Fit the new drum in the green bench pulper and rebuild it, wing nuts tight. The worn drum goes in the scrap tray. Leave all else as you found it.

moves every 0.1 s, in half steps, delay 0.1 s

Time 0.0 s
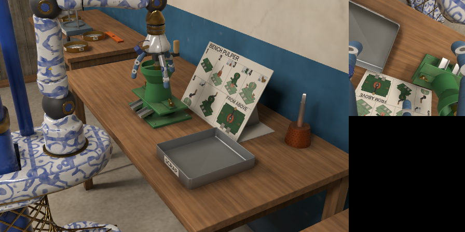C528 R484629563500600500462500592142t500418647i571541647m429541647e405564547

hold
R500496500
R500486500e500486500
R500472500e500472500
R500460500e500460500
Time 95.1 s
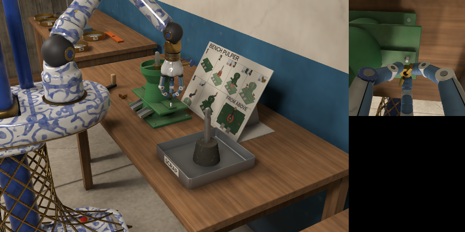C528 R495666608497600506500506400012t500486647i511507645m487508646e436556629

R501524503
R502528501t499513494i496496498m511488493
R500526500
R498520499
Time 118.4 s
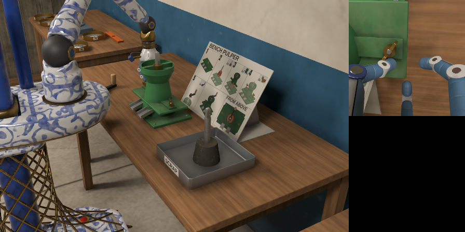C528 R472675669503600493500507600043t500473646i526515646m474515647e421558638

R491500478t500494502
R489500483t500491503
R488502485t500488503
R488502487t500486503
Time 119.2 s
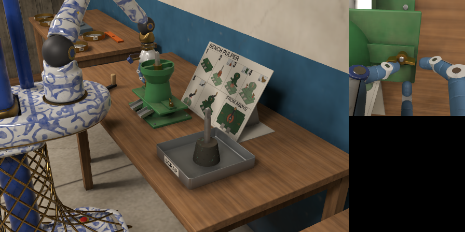C528 R471675664504600494499506600039t500479644i526515646m474515647e421555636

R488502487t500477505
Rt500475505
Rt500474504
R491502488t500472504i501501501m499500500
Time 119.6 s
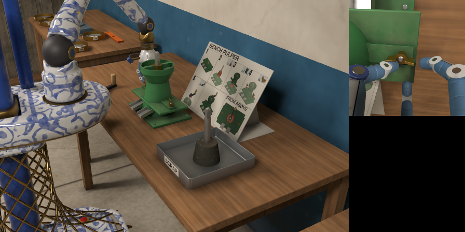C528 R471675664504600494499506600040t500477645i526515646m474515647e421555636

R497502497t500465502i506503501m494503500
R504502506t500462500i508505500m492505500
R504496512t500466499m493504500
R507480522t500502500e492502506
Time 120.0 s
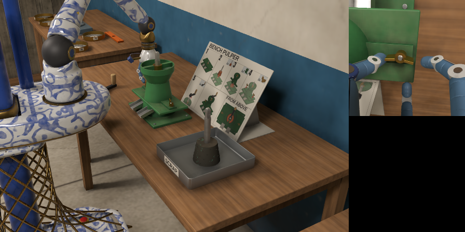C528 R471675664503600493499507600066t500447648i530518647m469518647e421556637

R501466520t500519501i502501500
R493458519t500521500
R479462529502496501500t500513499
R464474540502490501500
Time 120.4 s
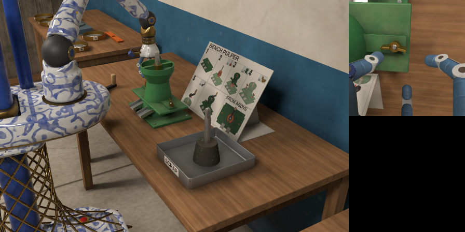C528 R472669669503600494500506600067t500454647i534520647m466520647e419555636

R445492535499478502500
R425508524501464504500
R406518519502450505500
R393522521502440505500
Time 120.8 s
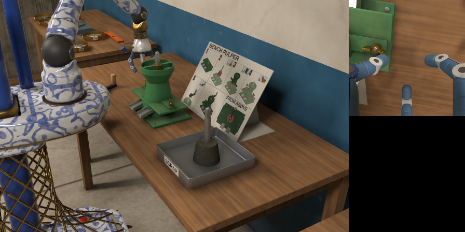C528 R460667676503600495484506599064t500459646i534520647m466520647e414553636

R386524523502436505500e460492498
R386524523502436505500
R386524523503436503500
R388522521503438503500
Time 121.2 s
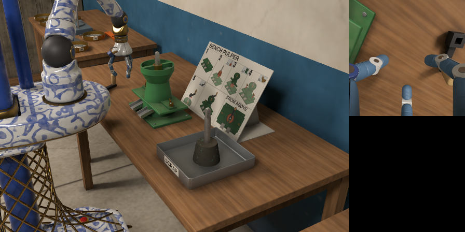C528 R440671680502600497447503585064t500459646i534520647m466520647e406551635

R402520518503446503500
R420516516501456503500
R443512509501470503500
R464508506501482503500
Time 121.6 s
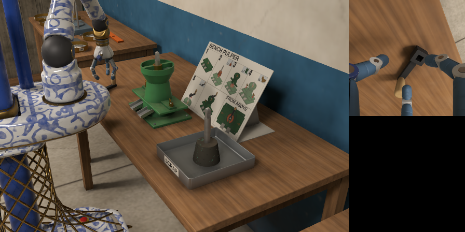C528 R416676685501600499414501552064t500460646i534520647m466520647e400551636

R484504503501490503500
R496500501
hold
hold
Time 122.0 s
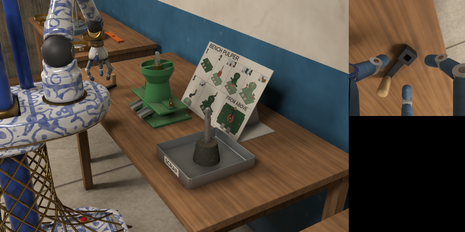C528 R411677686500600500410500543064t500460646i534520647m466520647e399552636

R500512500t500502500i498498500m503498500
R500526500t500505500i496497500m505497500
R500540500
R500546500500502500500t500505500i496498500m505497500
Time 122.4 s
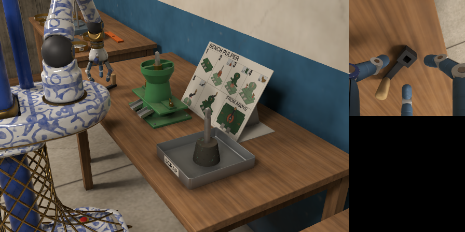C528 R411679686500600500410500544062t500460646i534519647m467519647e400553638

R500550500t500505500i496498500m505497500
R500548500t500505500i496498500m505497500
R500540500t500505500i496498500m505497500
R500528500t500505500i496498500m505497500
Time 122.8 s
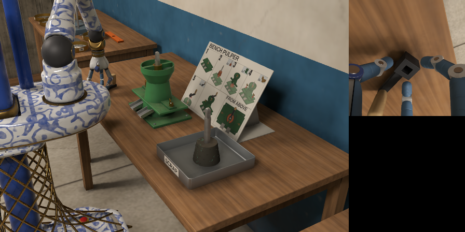C528 R411690686500600499410500544048t500468646i528516647m473515647e401560644

R500514500t500504500i496498500m505497500
Rt500504500i496498500m501500499
R501500498t500504500i496498500
Rt500504500i500499500m499501500
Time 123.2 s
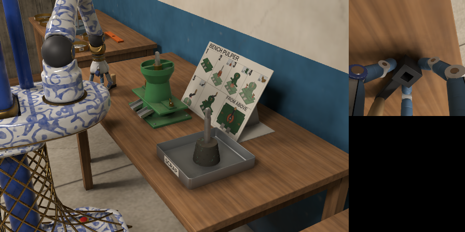C528 R411694686500600500410500544038t500473646i524514647m478513647e401562646

Rt500504500i501500500
Rt500501500i498499500m501500500
Rt500510496i485492494m514492494
Rt500519490i473485485m527484485
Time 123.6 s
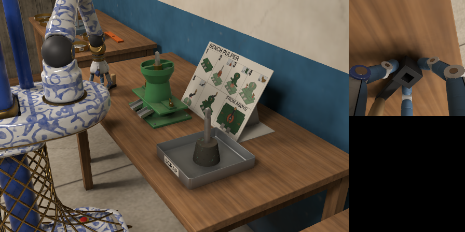C528 R411694686500600500410500544036t500477647i524513647m476514647e401562646

Rt500525485i467481477m533481477
Rt500524486i468483478
R500496500t500523487i469483479m532482478
R503482499e490488492
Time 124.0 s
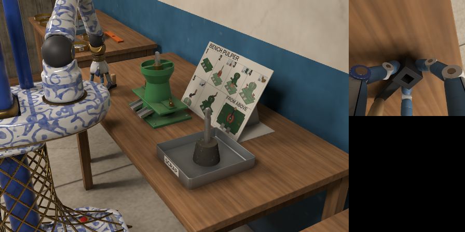C528 R411694686500600500410500544030t500480645i521511645m478512646e401562646

R506464496500502500500
R521448482501504498500
R543436469501508498500
R560426458500512500500
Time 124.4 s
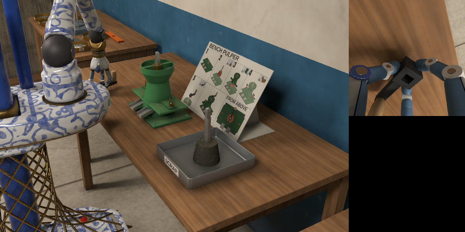C528 R413688685500600500411500546030t500480645i521511645m478512646e401557642

R569420450500514500500
R572420447500514500500
R573418445500514500500
R575418446498514499500
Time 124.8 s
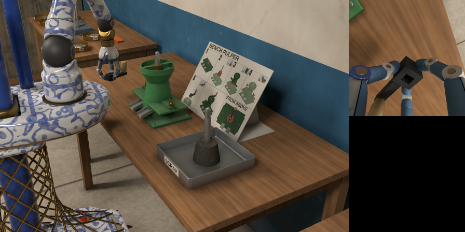C528 R427672674500600500416500554030t500480645i521511645m478512646e407545629

R574418448498514499500i469484480
R574420448498514499500
R575420446500514500500
R576418447501514498500
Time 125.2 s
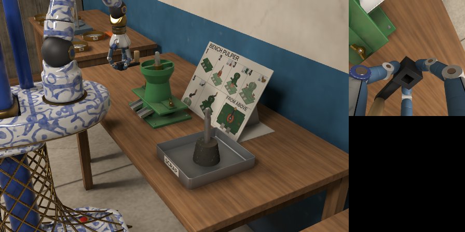C528 R440657664499600500421500561030t500480645i520511645m478512646e410536614

R575418446499514497500
R575418446498514499500
R576420447498514499500
R577422445498516499500
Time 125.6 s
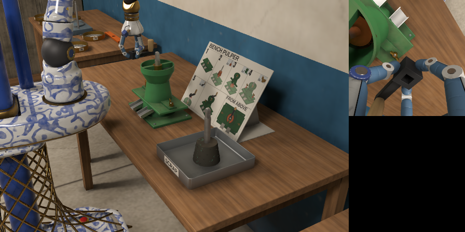C528 R456640653500600500428500569030t500480645i520511645m478512646e411532601

R577428445498516499500
R574444448500514500500
R566462452501512498500e510502501
R551480463499510497500e508504507
